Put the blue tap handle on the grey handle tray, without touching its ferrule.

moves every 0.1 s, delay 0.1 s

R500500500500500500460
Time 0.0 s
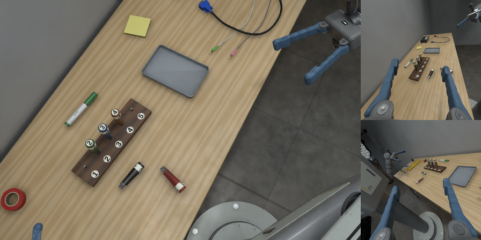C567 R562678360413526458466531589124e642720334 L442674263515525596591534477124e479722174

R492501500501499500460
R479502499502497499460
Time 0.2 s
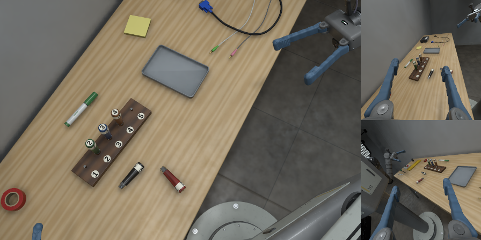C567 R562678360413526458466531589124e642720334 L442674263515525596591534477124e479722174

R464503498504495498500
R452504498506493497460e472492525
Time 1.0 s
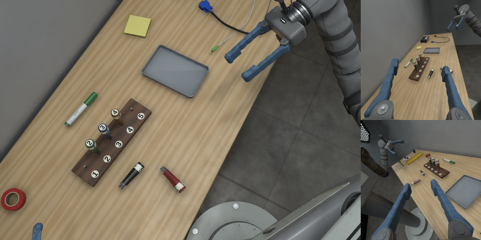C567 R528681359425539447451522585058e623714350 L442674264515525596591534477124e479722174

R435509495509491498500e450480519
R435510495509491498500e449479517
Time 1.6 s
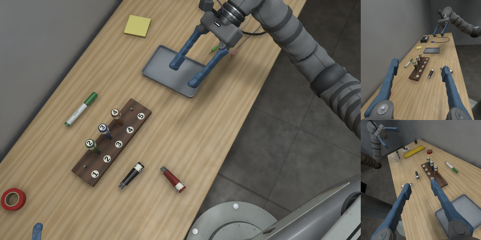C567 R495686357437551441437512577058e597702360 L442674264515525596591534477124e479722174

R437516492508490499500e445472500
R438517491509490499500e445471496
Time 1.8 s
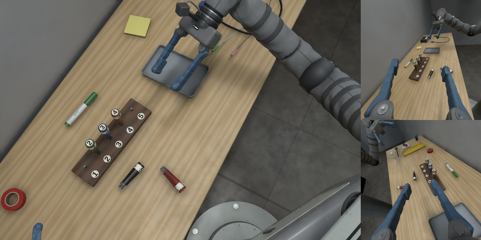C567 R484688355442554439432509573058e587697361 L442674264515525596591534477124e479722174

R442519490509490499500
R446521489509491499500
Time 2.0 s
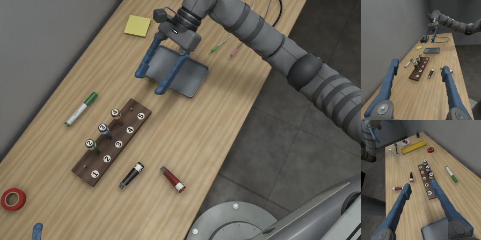C567 R473691354446558438428507569058e578692361 L442674264515525596591534477124e479722174

R453523489508491499500
R460524488508491500500
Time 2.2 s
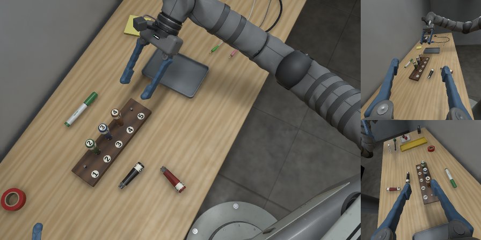C567 R464695352451561438424504565058e569687360 L442674264515525596591534477124e479722174

R468525488507493500500
R475525487
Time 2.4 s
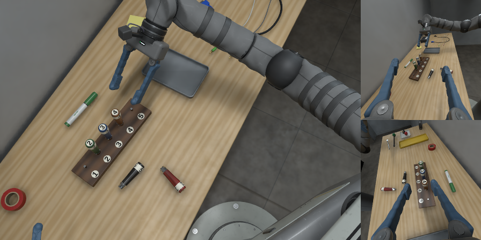C567 R457699350455564438420502560058e561682358 L442674264515525596591534477124e479722174

R484520490502499500500
R492512494
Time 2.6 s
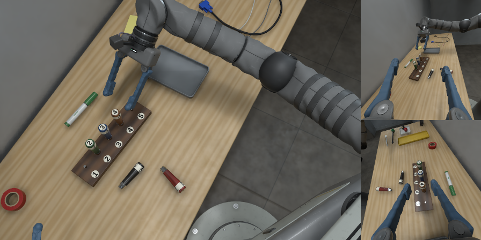C567 R453704348456565438419501558058e557680355 L442674263515525596591534477124e479722174

R497504498501500500500
hold
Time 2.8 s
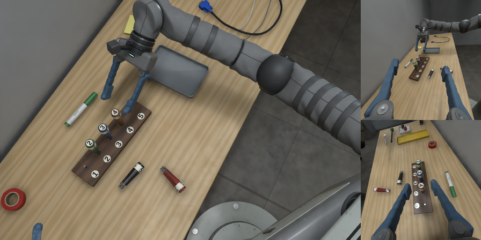C567 R452705347456566439419500558058e555681354 L442674263515525596591534477124e479722174

hold
R500500500
